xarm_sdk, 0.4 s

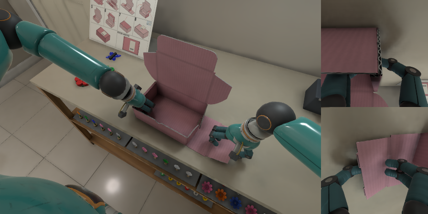R 490 -218 772, 1 22 -98, 8 97 22, 43, tips 0 -30 129, 12 30 130, -12 29 131. L 517 116 777, 44 -5 -90, 14 99 1, 4, tips 0 14 129, 12 -8 129, -12 -7 130. Base. Camera 206 -155 1320, 49 31 -81, 48 -87 -4
right.set_servo_cartesian([490.1, -218.2, 771.7, 167.6, -0.4, 175.5])
right.set_gripper_position(289)
right.move_thumb(0.0, -30.5, 129.2)
right.move_index(11.5, 29.6, 130.5)
right.move_middle(-11.5, 29.3, 130.7)
left.set_servo_cartesian([517.3, 115.5, 777.5, 179.5, 26.2, 171.7])
left.set_gripper_position(29)
left.move_thumb(0.0, 13.8, 128.9)
left.move_index(11.5, -8.4, 129.3)
left.move_middle(-11.5, -7.0, 129.9)
base.move(0.0, 0.0, 0.0)

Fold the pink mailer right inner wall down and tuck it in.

right.set_servo_cartesian([493.6, -186.6, 793.8, 156.1, -0.4, 175.7])
right.set_gripper_position(288)
right.move_thumb(0.0, -30.3, 129.1)
right.move_index(11.5, 29.9, 130.9)
right.move_middle(-11.5, 29.5, 131.1)
left.set_servo_cartesian([517.5, 115.2, 776.3, 179.4, 26.1, 171.7])
left.set_gripper_position(0)
left.move_thumb(0.0, -1.4, 117.4)
left.move_index(11.5, -3.1, 126.8)
left.move_middle(-11.5, 5.1, 123.6)
base.move(0.0, 0.1, 0.0)
